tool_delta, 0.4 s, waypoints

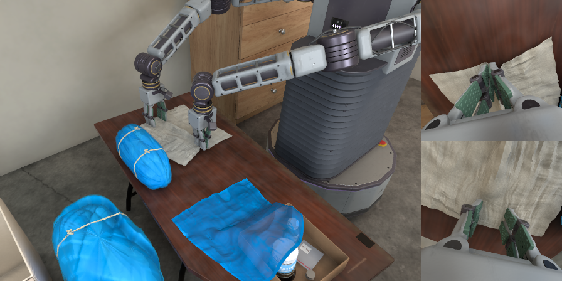R -221 705 999, 0 100 0, -67 0 -74, 48. L -35 701 843, -4 100 3, -72 0 -69, 2. Camera 724, 0 63 77, 100 0 0

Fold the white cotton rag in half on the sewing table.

R500499505500500500515 L500500500500500500498
